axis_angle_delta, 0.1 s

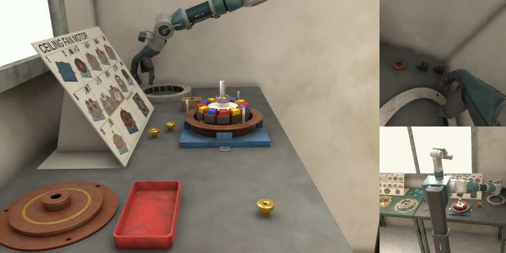R 644 -505 50, -2 2 -100, 87 -49 -3, 44, tips 15 17 124, 24 77 125, 6 76 125, -10 40 66, -21 39 59. Base. Camera 392 775 332, 7 -94 -34, -100 -6 -4

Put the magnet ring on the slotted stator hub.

position: -0.1 0.0 0.0; rotation: 0.15 -0.22 -0.96 0.2; gripper: 4.4; thumb: -0.1 0.0 0.0; index: 0.0 0.0 -0.1; middle: 0.0 0.0 0.0; ring: 0.0 0.0 0.0; little: 0.0 0.0 0.0
base: 0.0 0.0 0.0
